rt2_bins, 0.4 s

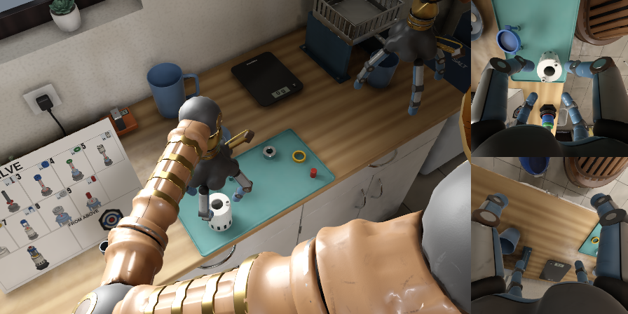R 424 -422 216, 0 0 -100, 64 77 0, 195, tips 0 -110 179, 109 0 179, 0 109 179, -109 0 179. L 572 138 151, 0 0 -100, -84 -54 0, 88, tips 0 54 179, 54 0 179, 0 -54 178, -54 0 178. Camera 131 458 1050, 43 -39 -81, -72 -69 -5

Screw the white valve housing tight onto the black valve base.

0 128 128 128 128 128 128 0 128 128 128 128 128 128 128 128 128 128 128 128 128 128 123 128 128 128 140 128 128 128 128 128 128 128 128 128 128 128 128
